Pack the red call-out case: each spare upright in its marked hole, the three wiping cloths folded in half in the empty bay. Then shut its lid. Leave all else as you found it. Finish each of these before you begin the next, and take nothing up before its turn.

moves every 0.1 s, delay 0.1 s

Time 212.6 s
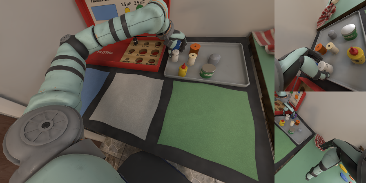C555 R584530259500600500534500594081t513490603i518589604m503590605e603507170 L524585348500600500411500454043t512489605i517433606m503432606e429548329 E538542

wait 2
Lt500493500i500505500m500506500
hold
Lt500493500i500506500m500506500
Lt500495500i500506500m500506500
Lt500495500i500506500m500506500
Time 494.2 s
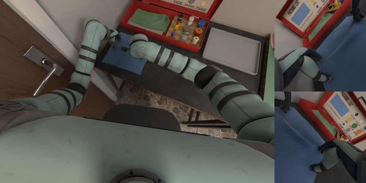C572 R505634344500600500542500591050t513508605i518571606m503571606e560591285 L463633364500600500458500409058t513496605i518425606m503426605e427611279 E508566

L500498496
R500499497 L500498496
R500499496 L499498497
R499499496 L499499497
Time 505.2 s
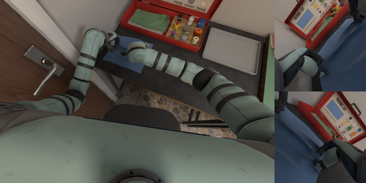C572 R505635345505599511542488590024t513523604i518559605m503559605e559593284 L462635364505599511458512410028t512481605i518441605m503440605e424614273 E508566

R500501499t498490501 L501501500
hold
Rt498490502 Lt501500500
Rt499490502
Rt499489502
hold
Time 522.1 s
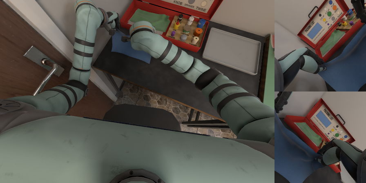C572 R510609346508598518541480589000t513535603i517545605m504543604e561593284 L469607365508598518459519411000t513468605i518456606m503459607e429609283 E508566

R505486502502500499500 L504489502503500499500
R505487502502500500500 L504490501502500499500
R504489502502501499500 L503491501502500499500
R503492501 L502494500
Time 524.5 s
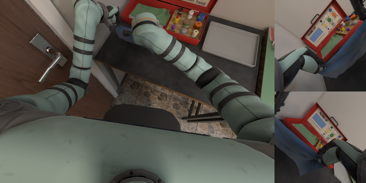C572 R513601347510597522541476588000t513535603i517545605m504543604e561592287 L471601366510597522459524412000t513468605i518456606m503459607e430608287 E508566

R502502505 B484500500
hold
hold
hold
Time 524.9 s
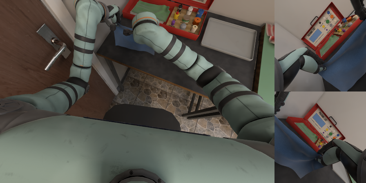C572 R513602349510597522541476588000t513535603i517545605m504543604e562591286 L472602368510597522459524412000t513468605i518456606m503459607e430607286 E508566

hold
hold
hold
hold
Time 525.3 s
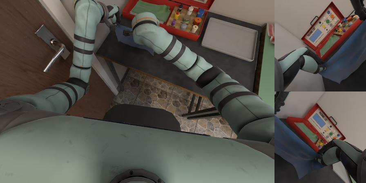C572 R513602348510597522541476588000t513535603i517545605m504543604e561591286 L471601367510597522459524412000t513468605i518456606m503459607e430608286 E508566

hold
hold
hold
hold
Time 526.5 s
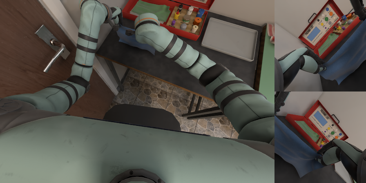C572 R515607352510598520541478588000t513535603i517545605m504543604e564589286 L473607371509598519459521411000t513468605i518456606m503459607e431607286 E508566

R508503515498500501500 L508504515499500501500
R509503516498500501500 L508503516498500501500
R509504516e506487507 L508504516
R508506515499500501500 L508506515499500501500
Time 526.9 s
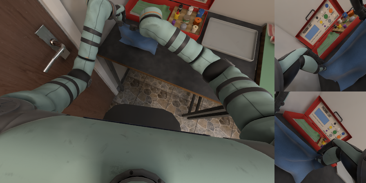C572 R518609359508598517542481589000t513535603i517545605m504543604e566586289 L477609379508598517458518411000t513468605i518456606m503459607e434603291 E508566

R507509514498500502500 L507508514498500501500
R506511512 L506511513
R506512511499499501500 L506512511499500501500
R506513511498499501500 L506513510499500501500
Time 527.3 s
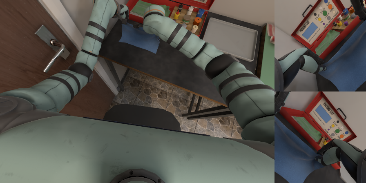C572 R521615366507599514542484589000t513535603i517545605m504543604e566582291 L480615385506599514458515410000t513468605i518456606m503459607e436599296 E508566

R506513511498500501500 L506513511499500501500
R506513511499500501500 L506513511498499501500
R506513511499500501500 L506512511
R506513511499500501500m500491495 L506512511499500500500
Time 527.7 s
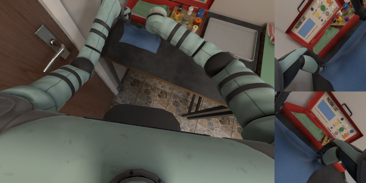C572 R524622371505599511542488590000t513535603i517545605m504543604e565581291 L482622391505599511459512410000t513468605i518456606m503459607e439595299 E508566

R506512510499500502500 L505512510499500501500
R505511509498500501500t504528484i498478488 L505512509499500501500
R504510508 L505510508499500501500
R505509507499500501500 L504509507499500501500
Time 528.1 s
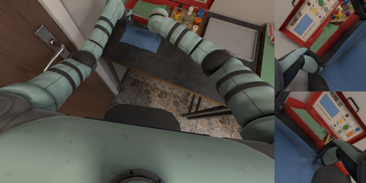C573 R526628376504600508542491590000t513536603i518545605m502541603e562579293 L485628396504600508458509410000t513468605i518456606m503459607e443590303 E508566

R504507506 L503507506499500500500
R503506505 L503505505499500500500
R502504503500500500500 L502503503
R502502501 L501501500
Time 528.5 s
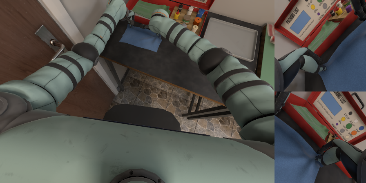C573 R528632379503600507542493590000t513536603i519545605m502541603e559578293 L486632399503600506458507409000t513468605i518456606m503459607e447584307 E508566

L501500499
hold
L500498498
hold
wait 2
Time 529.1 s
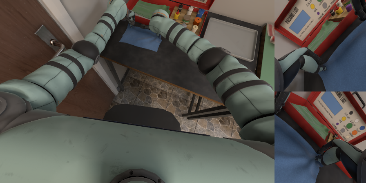C572 R528632380503600507542493590000t513536603i519545605m502541603e558578294 L486632399503600507458507409000t513468605i518456606m503459607e448583308 E508566

R500498498 L499498497
hold
R500498498
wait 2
R500499499499500501500t504527485i497478489 Lt504466481i497524487
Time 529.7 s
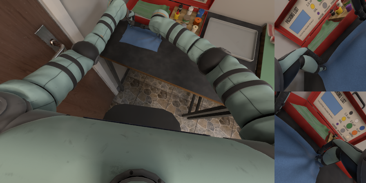C572 R528632380503600507542492590000t513536603i519545605m502541603e558578294 L486632399503600507458507409000t513468605i518456606m503459607e448583307 E508566

Rt502516492i498488494m502500499 L501498498499500500500t503477489i498515493m501505495
R501498500t500494500i499506499m500512502 L501498499t500500498i500494499m500488499
R501498500499500500500t500479502i499519500m501522502 L501498500499500501500t499517500i499480500m500481500
R501498501t500475502i499520500 L501498500499500501500t499521500i497478499m499479499
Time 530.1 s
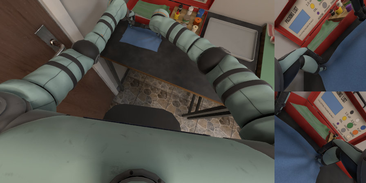C572 R528633380502600506542494591000t513536602i518547605m503544604e558578294 L486633399503600506458506409000t514468604i520456606m504455606e448582308 E508566

R502498501499500501500m501514500 L501498500499500501500i498483499m500485499
R502498501498500501500t500492500i500506500 L501498501499500501500t500508499i499493499m500493499
R502499501i500501500 L501498500498500501500t500502500i500499500m500498500
R502499501499500501500 L501498500
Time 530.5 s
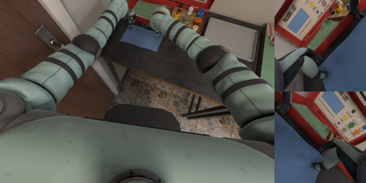C573 R528633381501600503542497591040t513513604i517566605m503565605e556576294 L487633401501600504458504409040t513487604i517434605m504435605e451577310 E508566

R501498500499500501500 L501497499499500501500e518466509
R501498500499500501500 L500496497e513475506
R502498500499500501500
R501498500499500500500 Le497506499
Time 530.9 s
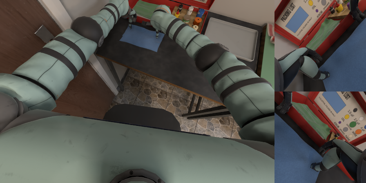C573 R529633382500600501542499591041t513513604i517566605m503566605e554575295 L487633402500600502458502409040t513487605i518435605m503434605e457565313 E508566

L498497495e494511498
L498498495e496508498
Le499503500
hold
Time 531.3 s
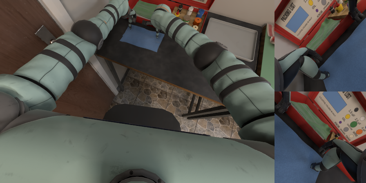C572 R529633383500600500542500591041t513513604i517566605m503566605e553574295 L487633402500600502458502409040t513487605i518435605m503434605e456568313 E508566

hold
hold
hold
hold
R501497497 L499496496499500500500
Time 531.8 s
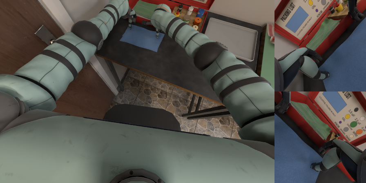C573 R529633383500600500542500591041t513513604i517566605m503566605e553574295 L487633402500600502458502409040t513487605i518435605m503434605e456569313 E508566

hold
L500497496
hold
hold
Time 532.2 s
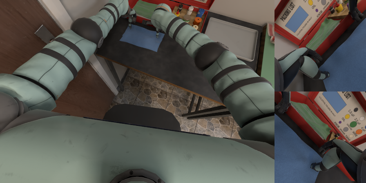C573 R529632383500600500542500591041t513513604i517566605m503566605e554574295 L487632401500600501458501409040t513487605i518435605m503434605e456567313 E508566

R500494497 L499493496e492511497
R499490496 L499490494e485521495
R499488495 L498488493e487518495
R499487495 L498486494e491511496
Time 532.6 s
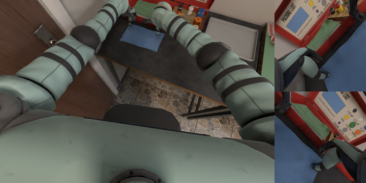C573 R529630382500600500542500591041t513513604i517566605m503566605e555574295 L487630401500600501458501409040t513487605i518435605m503434605e453572312 E508566

R500488496 L499487495e494505497
R500490497 L499490495e496502499
L499493496
R500497498
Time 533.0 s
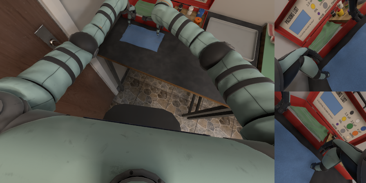C573 R529626381500600500542500591041t513513604i517566605m503566605e558574295 L487626400500600501458501409040t513487605i518435605m503434605e449577311 E508566

hold
R500498498
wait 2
L500498498
L501498499
hold
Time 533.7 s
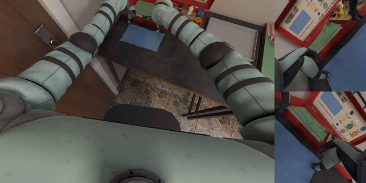C573 R529626381500600500542500591041t513513604i517566605m503566605e558574295 L487626400500600501458501409040t513487605i518435605m503434605e449577311 E508566

hold
hold
R499498495t500506500i500494500m500495500 L498498494t500494500i500505500m500505500
R497497491t500512500i500489500m500489500 L496498490t500488500i500511500m500511500
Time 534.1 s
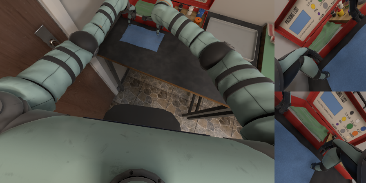C573 R528626381500600500542500591040t513513604i517566605m503566605e558574295 L487626400500600501458501409040t513487605i518435605m503435605e449576311 E508566

R495497486t500512500i500489500m500489500e507503498 L494497484t500491500i500509500m500509500
R493497482t500505499i500497499m500499500 L493497480t501491498i500505499m500502499
R492498480t501514496i500490497m500496499 L491498478t500499500i500501500m500502500
R492499479t500502500i500498500m500497500 L490499476500500500500t500499500i500501500m500501500
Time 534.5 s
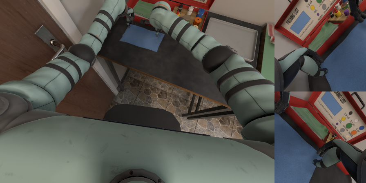C573 R526626375500600501542499591019t513524604i517555605m503557605e562577294 L484626393500600501458501409019t513475604i518445605m503443605e443585306 E508566

R491500478t500507498i500494499m500496499 L490499475t501488497i500509498m500506499
R491501478t499495502i500502502m500500501 L490501476t500499500i500501500m500502500
R492504478t500503500i500498500m500499500 L490504477t500496499i500502500m500502500
R492507480t501513496i500492497m500495499 L491507478t501488496i500507498m500505499
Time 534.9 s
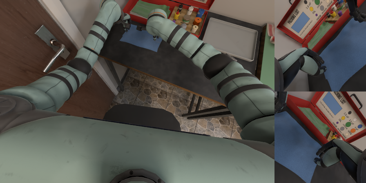C572 R522627366500600501542499591012t513528604i517551605m503554605e565582291 L479627383500600502458502409011t513471603i518448604m503447605e436596299 E508566

R494511485t500497501i500502500m500499500 L493511483t500501500i500499500m500501500
R497513491 L495514489t499507502i500497501m500499501
R499512495e499501499 L498512494i500495502
R500508498e499499501 L500508498
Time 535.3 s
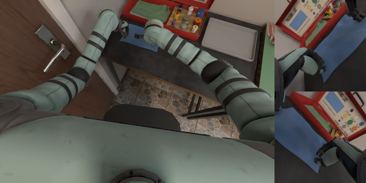C572 R519633361500600500542499591011t513528604i517552605m503552605e565587288 L477632377500600501458501409011t513471603i518448605m503448605e432602292 E508566

L500503499
hold
R500498498 L500498499
hold
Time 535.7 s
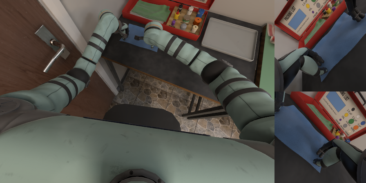C573 R519634360500600500542500591014t513526605i517553605m503553605e565587288 L476634377500600501458501409015t513475604i518447605m503447605e432603292 E508566

hold
hold
R501499500 L501498500
hold
R500498500
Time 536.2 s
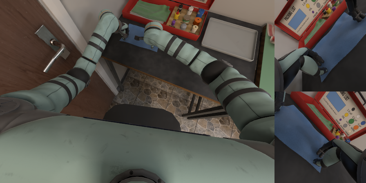C572 R520634361500600500542500591014t513526605i517553605m503553605e565587288 L477634377500600501458501409015t513475604i518447605m503447605e432603292 E508566

hold
hold
L500499499
R500499499
R500501499 L500499499
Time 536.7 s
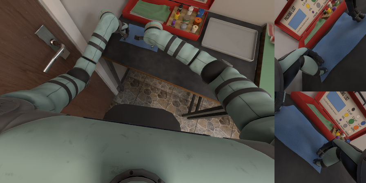C572 R519634361500600500542500591014t513526605i517553605m503553605e565587288 L477634377500600501458501409015t513475604i518447605m503447605e432602292 E508566

R500502498 L500500499
R501502498 L500501499
R501502499 L501501499
L501500499
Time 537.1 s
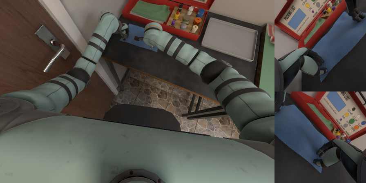C572 R519635361500600501542499591015t513526605i517553605m503553605e565587288 L476635377500600501458501409015t513475604i518447605m503447605e432603292 E508566

hold
R501502499m500501501
Lm500499500
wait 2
R500502497 L499500498
R499502494i501500501 L498500495i500499500
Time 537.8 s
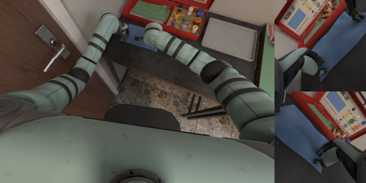C572 R519635361500600501542499591015t513526605i517553605m503553605e565587288 L477635378500600501458501409015t512475604i518447605m503447605e433603292 E508566

R497502491t500499499 L497500492
R496502490 L497500491
R496502489t500499500i500496499 L497500491
R496502489t500500501i500495498 L496501492i500501500m500501500
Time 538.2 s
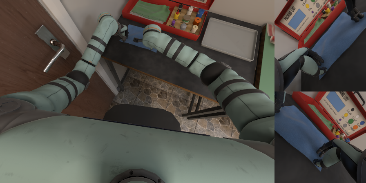C572 R518635358500600501542499591018t513525604i518557607m503554606e565588287 L475635375500600501458501409015t512473604i518446605m503445606e431604290 E508566

R497501491i499494498 L496501492
R497501491i499497499m500497499 L496501491m500503499
R496501490i499500500 L496501491m500504499
R496501490m500495499 L496501491m500505499
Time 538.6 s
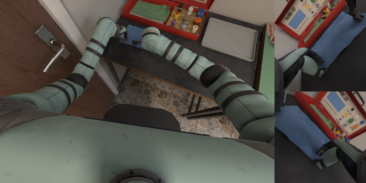C572 R517635355500600501542499591016t513525605i518551605m503557606e565590286 L474635372500600502458502409016t512474604i518447605m503444606e429606287 E508566

R496501490i500502501m500495499 L496501491
R496501490m500494499 L496501491m500505499
R496501490m501494498 L496501491
R497501491 L496501491
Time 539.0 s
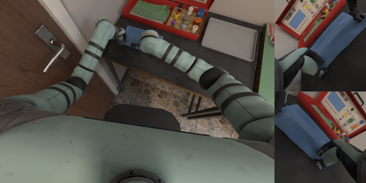C572 R515635351500600501542499591016t513525605i517554606m503554606e565592284 L473635369501600502458502409016t512474604i518445606m503448605e428608285 E508566

R497502491i500498499m500498499 L496502491i500504499m501500500
R496502490i500495499m500502501 L496502492m500498501
R497502491i500491498 L496502493i500508498
Ri500489498m500502501 Li500509498
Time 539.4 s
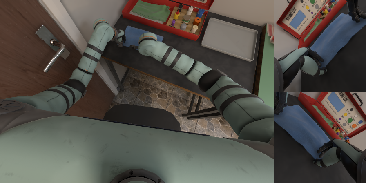C572 R514635349500600501542499591018t513525605i518560607m504551605e565594283 L471635366501600502458502409018t512475604i518441606m504448605e426609282 E508566

R499502497i500488497 Li500510498m500499500
Ri500489497 Li500508498
Ri500491497
Ri499500500 Li500498501
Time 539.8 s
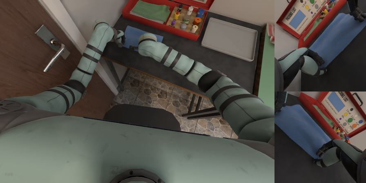C572 R513635348500600501542499591012t513526605i518549604m504553605e565594283 L471635366501600501458502409013t513474604i518451604m504447605e426609282 E508566

Rt500499500i500504502 Li500496501
R500500499t500493500i500510502m500506500 L499499499t500508500i500490501m500493500
R500497499t500486499i500514501m499513500 L499497499t500515500i500484500m500486500
R501493500t500479499i500520500m499520500 L500493500t500517500i499479500m500480500
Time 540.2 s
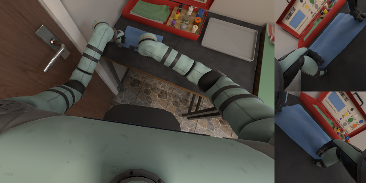C572 R513635348500600500542499591019t513523605i518554605m504556605e565594283 L471635365500600501458501409021t513478604i518445605m504443605e426609282 E508566

R502488502t500487500i500514500m500513500 L502488502t500510500i500487500m500487500
R503486505t500495500i500506500m500504500 L503485505i500496500m500496500
R505486509t500501500 L505485510m500502500
R507487514m500498500 L507488514
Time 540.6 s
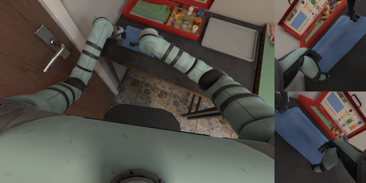C572 R514631350500600500542500591050t513508604i518570605m503571605e565593283 L472631367500600501458501409049t512491604i518430605m503429605e427608284 E508566

R509490517 L508490518
R510493518 L508492519
R510495519 L509494519
R509496519e500486510 L509496519
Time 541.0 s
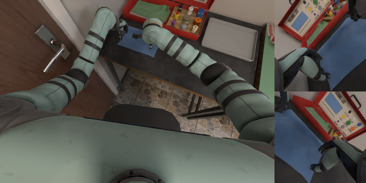C572 R518627358500600500542500591047t513509604i518569606m503569605e565589286 L475627376500600501458501409048t512491604i518430605m504431605e431603291 E508566

R509498518 L509498519
R509499518 L509499519
R510500519 L509500519
R509503517 L509503518
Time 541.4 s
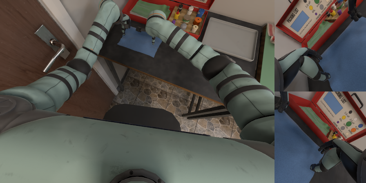C573 R522627367500600500542500591047t513510604i518569606m503569605e564583290 L479627385500600500458500409048t512491604i518430605m504431605e435596298 E508566

R507507514 L507507515
R505511509 L505510510
R503512504 L503512504
R501510501 L501510500
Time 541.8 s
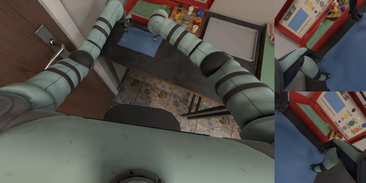C573 R525632373500600500542500591047t513510604i518569606m503569605e562581292 L482632391500600501458501409048t512491604i518430605m504431605e440590303 E508566

R500506499 L500507499
R500503498 L500503498
L500500498
hold
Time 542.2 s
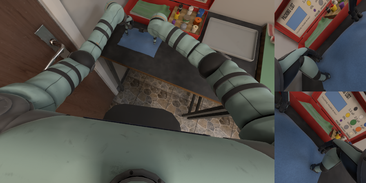C573 R525635373500600500542500591047t513510604i518569606m503569605e560582292 L482635391500600501458501409048t512491604i518430605m504430605e441590303 E508566

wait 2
R501499499 Lm500501500
R501501499m501499500 L500500498
R500502498 L500501499
R500502498t500500501 L500501499t501500500
hold
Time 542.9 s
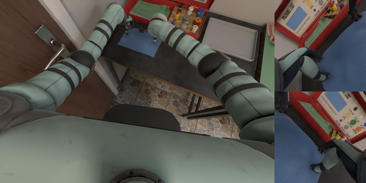C572 R525635373500600501542499591047t513510604i518569606m504569605e560582292 L482635392500600501458501409048t512491604i518430605m503430605e441590304 E508566

hold
R500503499 L500502499
hold
Rt500499500
Rm500499501 Lt501500501m500502501
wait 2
Rt500499499m500499500 Li500501500m500502500
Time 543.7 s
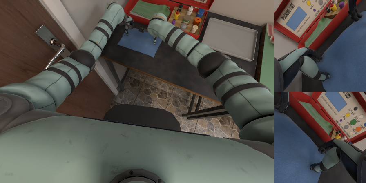C572 R525635374500600500542500591047t513510605i518570606m504569605e560581293 L482635392500600501458501409048t512490605i518430605m503430606e442590304 E508566

R501503499t500503500i500496500m500494500 L500502499t501496500i500505501m500506500
R501502500t500505500m500495500 L500501500i500505500
R501502501i500495500m500495500 L501501501i500505500
R501502501i500495500m499500500 L501501501i500506500m500500499
R501502500i500494500m500501500 L501501501t500496500
